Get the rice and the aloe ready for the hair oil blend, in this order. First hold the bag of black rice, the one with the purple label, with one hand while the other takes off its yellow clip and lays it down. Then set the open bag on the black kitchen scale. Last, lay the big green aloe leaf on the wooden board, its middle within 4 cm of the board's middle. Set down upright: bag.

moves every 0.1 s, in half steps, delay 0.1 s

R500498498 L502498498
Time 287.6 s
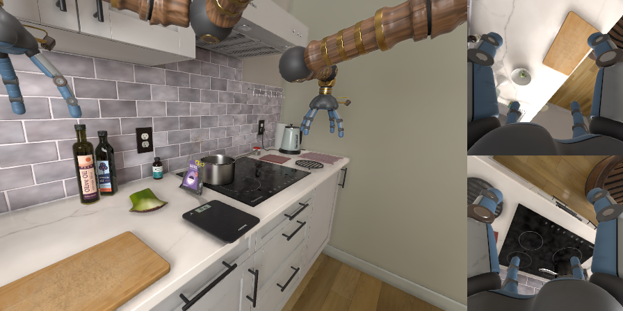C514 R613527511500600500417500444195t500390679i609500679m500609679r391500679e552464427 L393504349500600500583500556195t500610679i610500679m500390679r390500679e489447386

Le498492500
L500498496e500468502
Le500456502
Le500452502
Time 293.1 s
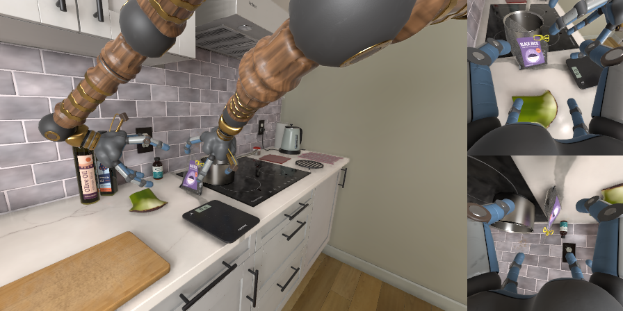C514 R479553445464570562411455498155t500413679i587500679m500587679r413500679e530472304 L429552431574547547565432465170t500595679i594500679m500405679r405500679e459460366

hold
R504498500
hold
R500502502t500504500i496500500m500496500r504500500
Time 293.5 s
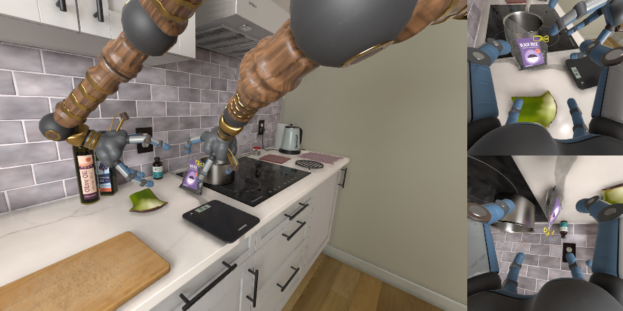C514 R480553445464569562411455498155t500413679i587500679m500587679r413500679e531472304 L429551430574547547565432465170t500595679i594500679m500405679r405500679e460459367

R489516511500502500500t500510500i490500500m500491500r510500500
R477532524500504500500t500512500i488500500m500488500r512500500 L504498498
R466546536500506500500i488500500m500488500r512500500
R461554542500506500500i488500500m500488500r512500500
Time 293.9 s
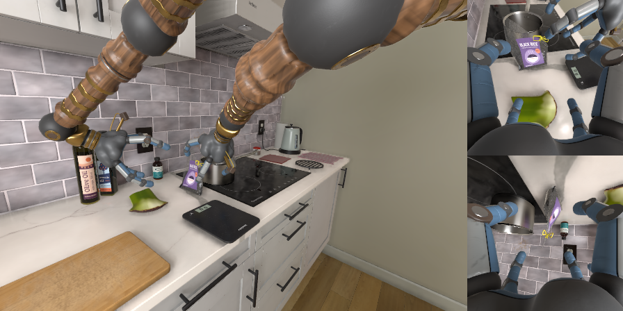C514 R477557448465570563410455499138t500422679i579500679m500580679r421500679e529473309 L429551430574547547565432465170t500595679i594500679m500405679r405500679e459460367

R461554540500506502500t500503500i488500500m500488500r512500500
R466550536t500505500i488500500m500488500r512500500
R472542533t500508500i488500500m500488500r512500500
R477534530t500511500i488500500m500488500r512500500
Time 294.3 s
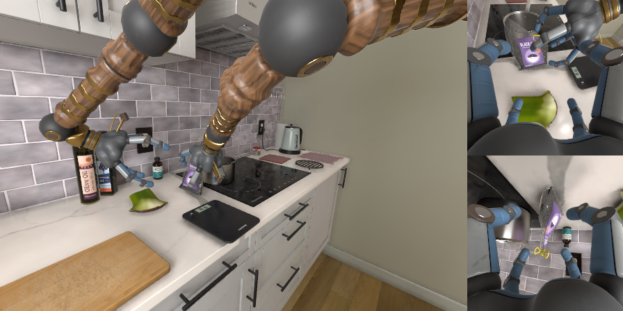C514 R468569457468570564411455503119t500427679i565500679m500566679r434500679e524473323 L429552430574547547565432465170t500595679i594500679m500405679r405500679e460459367

R481528526t500512500i488500500m500488500r512500500
R488522521500500500500t500512500i488500500m500488500r512500500
R495510509t500512500i488500500m500488500r512500500
Rt500513500i488500500m500488500r512500500
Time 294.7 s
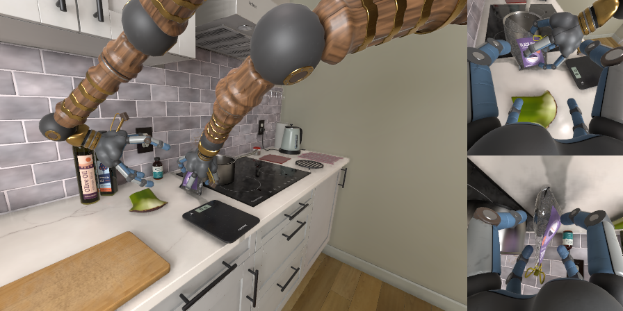C514 R463576463468570564411456503091t500441679i551500679m500552679r449500679e523475334 L429552430574547547565432465170t500595679i594500679m500405679r405500679e460459367

R504498498t500513500i488500500m500488500r512500500
Rt500513500i488500500m500488500r512500500
Rt500513500i488500500m500487500r512500500
Rt500514500i487500500m500487500r513500500
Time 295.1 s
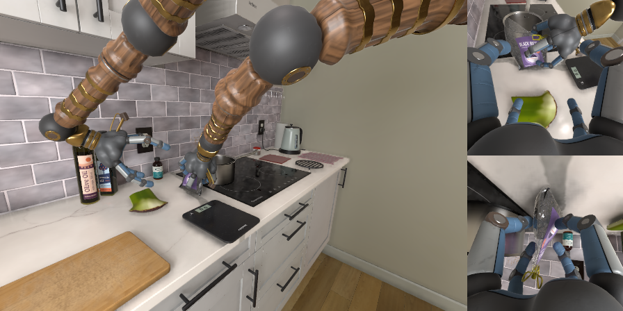C514 R462576463468570564411455503061t500456680i538500679m500538679r463500679e523475335 L429551430574547547565432465170t500595679i594500679m500405679r405500679e460459367

Rt500515499i486499499m500487500r513500500
Rt500502498i484498498m500487499r513500499
Rt500508497i489497496m500494498r506500498
Rt500513495i483497492m500490495r511500494
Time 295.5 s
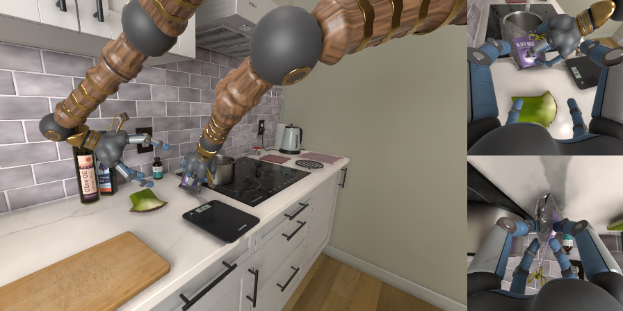C514 R462576463468570564411455503036t500467681i530503682m500523680r476500680e523475335 L429552430575547547565432465170t500595679i594500679m500405679r405500679e460460367

Rt500518494i479497489m500487492r515500491
Ri480497490
Ri482497491
R504496498
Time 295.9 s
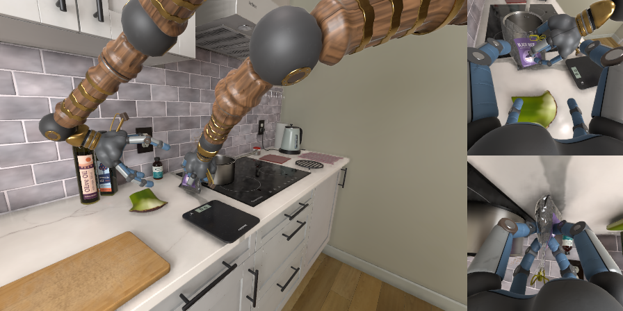C514 R462576463468570564411455503025t500472679i525503680m500517676r481500677e523475335 L429552430574547547565432465170t500595679i594500679m500405679r405500679e460459367

Rt500511495
hold
hold
hold
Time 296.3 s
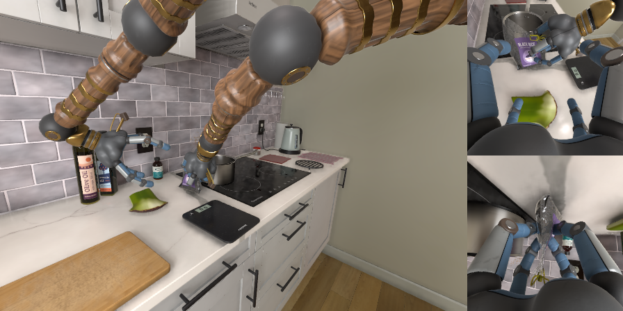C514 R462576463468570564411455503023t500473679i524503679m500516676r481500677e523475335 L429552430575547547565432465170t500595679i594500679m500405679r405500679e460459367

R506496499
hold
hold
hold
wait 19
